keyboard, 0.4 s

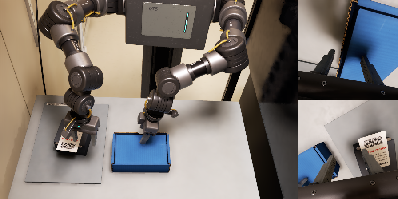R -175 1043 683, 0 100 -5, -97 1 23, 60. L 34 1107 762, -25 97 1, 2 2 -100, 60. Base. Camera 1191, 4 76 65, 100 -5 0

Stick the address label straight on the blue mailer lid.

L> d1 f6 w1 i1 j1 x1
